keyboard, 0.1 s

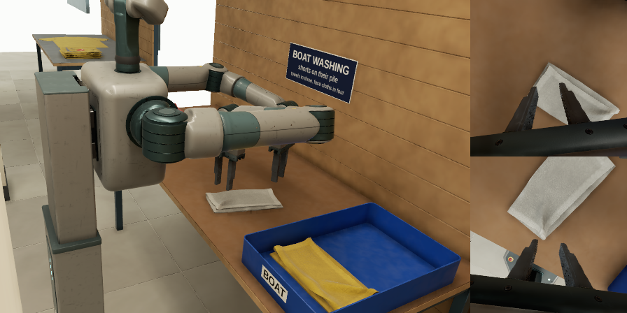R 13 688 1336, -1 100 3, 77 3 -63, 44. L 217 688 1431, -1 100 2, -54 2 -84, 43. Base. Camera 1611, 3 40 92, 100 -8 0

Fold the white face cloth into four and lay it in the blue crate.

R> d2 r5 s2 e1 L> a2 r6 w3 e1
